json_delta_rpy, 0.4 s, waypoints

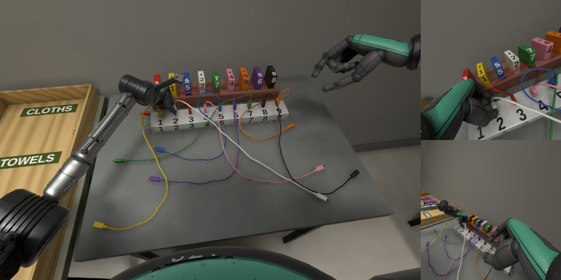R 418 -308 294, 4 58 -81, 91 32 27, 13, tips 15 27 124, 15 67 125, 6 44 74, -10 40 66, -21 39 60. L 601 44 67, 1 -28 -96, -100 -4 0, 4, tips 16 -34 124, 15 -62 126, 7 -45 62, -10 -43 56, -22 -42 50. Base. Head -8 52. Camera 94 -11 575, 57 -9 -82, -14 -99 1

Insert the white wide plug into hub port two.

{"right": {"position": {"x": 0.5, "y": 0.2, "z": -0.1}, "rotation": {"roll": -0.1, "pitch": 0.0, "yaw": -0.1}, "thumb": {"thumb_x": 0.6, "thumb_y": 0.3, "thumb_z": 0.2}, "index": {"index_x": 0.3, "index_y": 0.0, "index_z": -0.1}, "middle": {"middle_x": -0.4, "middle_y": -0.6, "middle_z": 0.1}, "ring": {"ring_x": 0.0, "ring_y": -0.1, "ring_z": 0.0}, "little": {"little_x": 0.1, "little_y": 0.2, "little_z": -0.2}}, "left": {"position": {"x": -1.1, "y": 2.7, "z": -12.2}, "rotation": {"roll": 0.2, "pitch": 0.5, "yaw": -4.8}, "grip": 0.00, "thumb": {"thumb_x": 4.0, "thumb_y": -35.0, "thumb_z": -17.0}, "index": {"index_x": 7.2, "index_y": 34.0, "index_z": -17.5}, "middle": {"middle_x": 0.0, "middle_y": 0.0, "middle_z": 1.0}, "ring": {"ring_x": -0.1, "ring_y": -0.1, "ring_z": -0.1}, "little": {"little_x": 1.0, "little_y": 0.0, "little_z": 1.0}}, "base": {"forward": 0.1, "left": 0.2, "turn_left": 0.0}}
